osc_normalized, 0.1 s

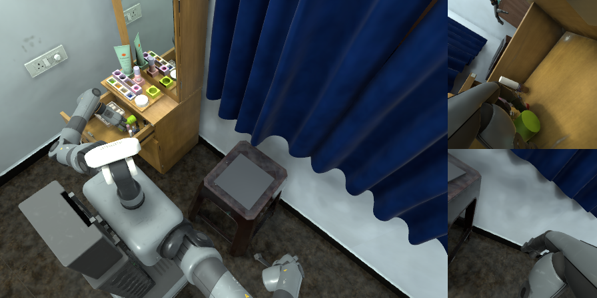R 338 -469 132, 0 0 -100, 97 -25 0, 96, tips 17 -13 122, 29 106 123, 6 107 125, -18 107 121. L 325 579 26, 37 -3 -93, -22 97 -12, 30, tips 17 -15 124, 26 -78 125, 6 -44 75, -13 -40 67. Base. Camera -47 -330 1365, 43 28 -86, 68 -72 11

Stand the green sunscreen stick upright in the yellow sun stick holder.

[0.000, 0.000, 0.000, 0.000, 0.000, 0.000, -1.00, 0.000, 0.000, 0.000, 0.000, 0.000, 0.000, 0.000, 0.000, 0.000, 0.000, 0.000, 0.000, 0.000, 0.000, 0.000, 0.000, 0.000, 0.000, 0.54, 0.000, -0.019, 0.000, 0.001, 0.016, 0.000, 0.000, 0.000, 0.000, 0.000, 0.000, 0.000, 0.000, 0.000, 0.000]
